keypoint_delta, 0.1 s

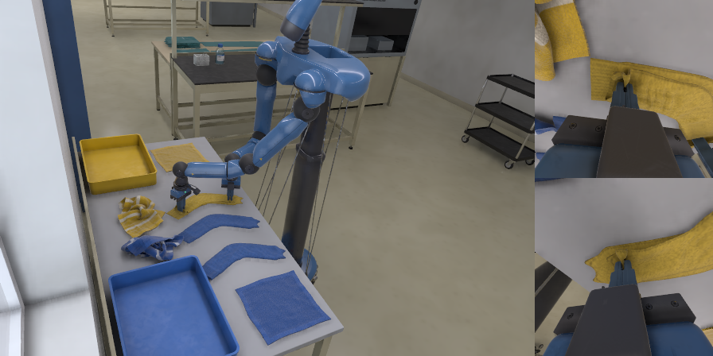R -65 1204 1666, 0 100 0, -100 0 -3, 4. L -295 1204 1541, 0 100 0, 54 0 84, 4. Base. Camera 2045, 6 54 84, 99 -11 0

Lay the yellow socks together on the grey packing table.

R505500500506500501492500500 L497500496504500505496500493 B500500500
